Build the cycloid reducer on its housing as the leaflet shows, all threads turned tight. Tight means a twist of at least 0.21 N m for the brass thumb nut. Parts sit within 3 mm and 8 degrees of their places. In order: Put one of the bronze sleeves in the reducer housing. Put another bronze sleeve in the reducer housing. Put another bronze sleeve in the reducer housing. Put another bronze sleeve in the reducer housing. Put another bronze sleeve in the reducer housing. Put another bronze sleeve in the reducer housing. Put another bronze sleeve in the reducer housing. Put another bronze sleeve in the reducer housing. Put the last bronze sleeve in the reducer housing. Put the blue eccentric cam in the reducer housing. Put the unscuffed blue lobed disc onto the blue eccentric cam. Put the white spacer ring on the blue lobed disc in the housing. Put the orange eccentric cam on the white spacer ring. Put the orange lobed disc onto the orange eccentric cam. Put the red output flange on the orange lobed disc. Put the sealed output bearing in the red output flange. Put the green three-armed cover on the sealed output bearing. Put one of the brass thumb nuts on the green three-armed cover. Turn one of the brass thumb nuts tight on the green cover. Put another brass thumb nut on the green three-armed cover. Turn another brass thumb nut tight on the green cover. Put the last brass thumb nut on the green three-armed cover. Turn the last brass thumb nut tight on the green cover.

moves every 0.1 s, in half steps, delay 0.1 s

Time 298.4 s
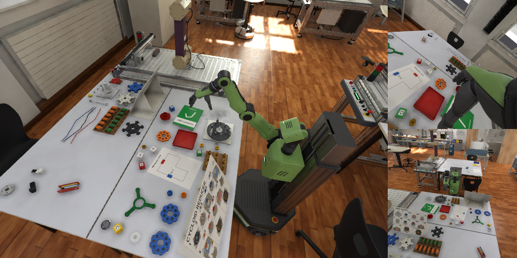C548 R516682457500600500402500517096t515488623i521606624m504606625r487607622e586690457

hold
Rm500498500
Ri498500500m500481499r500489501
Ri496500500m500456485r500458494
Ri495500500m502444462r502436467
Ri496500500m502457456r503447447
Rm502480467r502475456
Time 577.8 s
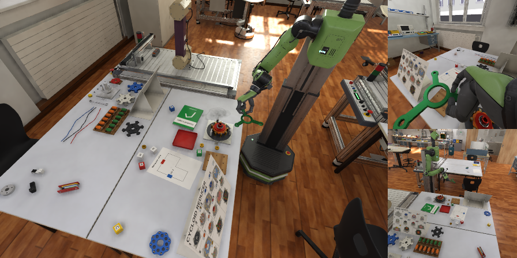C548 R578685446504586449400500491006t517531607i521559608m507545563r490543555e620672539

R467572567497508501500
R465576571497506501500
R465576571
R466576569497498501500
R464576569497496501500
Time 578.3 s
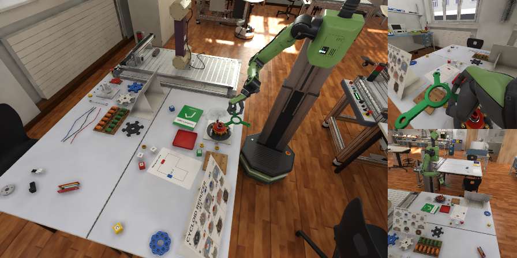C548 R569704463502585447400499496006t517531607i519559609m507545563r490543555e616665559

R464576569497494501500
R465576568497492501500
R465578568497492501500
R464578565497494501500
R465580563
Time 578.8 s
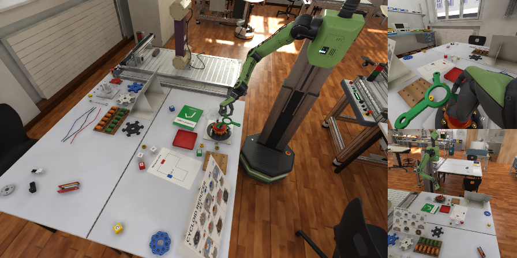C548 R560724481505584445401499489006t517531607i519559609m507545563r490543555e613657571

R470578557
R476566544499500502500
R484548528
R492524512
R498508503500502500500
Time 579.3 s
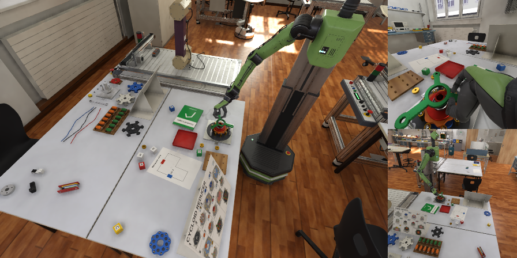C548 R554741492505583445401498488006t517531607i519559609m507545563r490543555e616660568

hold
hold
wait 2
R498496499
hold
hold
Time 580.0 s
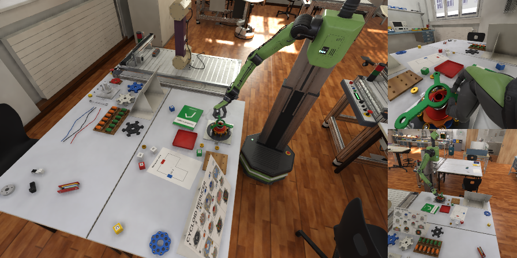C548 R554741492505583445401499489006t517531607i519559609m507545563r490543555e616661568

hold
R501504498
R501508498500502500500t501506494
R501516498
R501522498
R503524499
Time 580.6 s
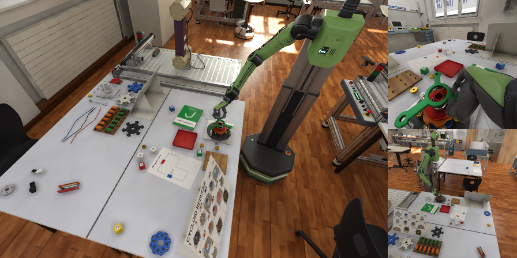C548 R554743492505583445401499490006t518531607i519559609m507545563r490543555e616662566

R500522500
R500516500
hold
hold
R500510500512500501500
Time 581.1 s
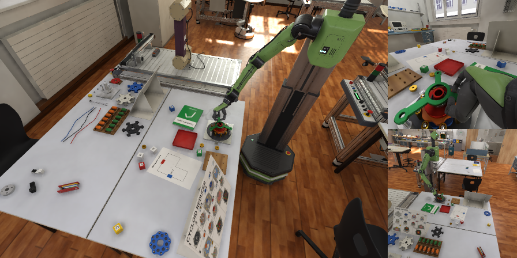C548 R554746492504583444401498490006t519532606i519560608m507545563r490543555e617664563

R500510500521500502500t499506496i501489495
R501514498528500502500
R501518498531500501500
R500522500532496502500
R500524500531494501500
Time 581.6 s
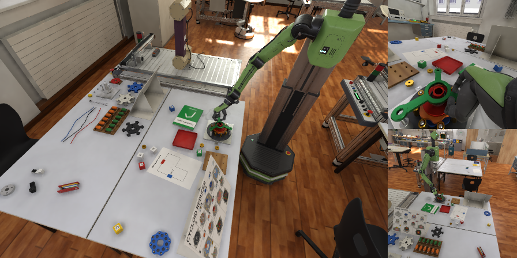C548 R554746492502591458401497489006t519532606i518560608m507545563r490543555e617664562

R499524502521494502500
R501518503
hold
Rt497504497i502488494
hold
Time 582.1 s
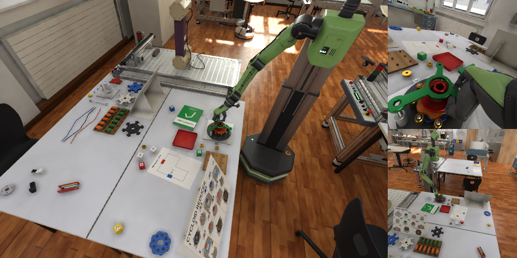C548 R554749492502596472401497485005t519533605i518559608m507545563r490543555e618666558

hold
R501504503
R500498500498500499500
R499496502499498502500
R499498504499494502500t500508498i503488494
R501500506501494503500
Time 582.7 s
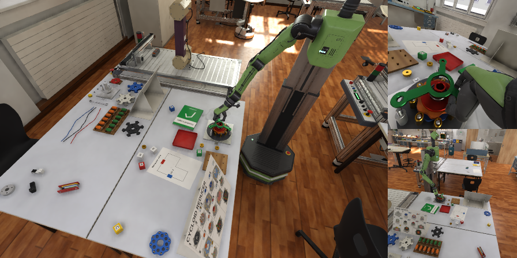C548 R554749492502596473401497484001t519534604i519554607m507546562r490543555e618666559

R502500504501494503500t500509497
Rt500510496i502491494
hold
Rt500510496i502491495
hold
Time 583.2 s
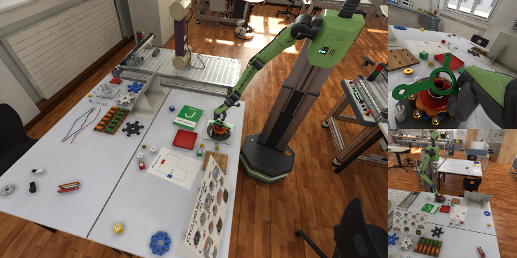C548 R554749493501596473402496480000t519537605i520550607m507546562r490543555e618666560

hold
R502500501502494504500t500511495i502490493
R504500501506486506500
R504500501507482507500
R504500501506484506500
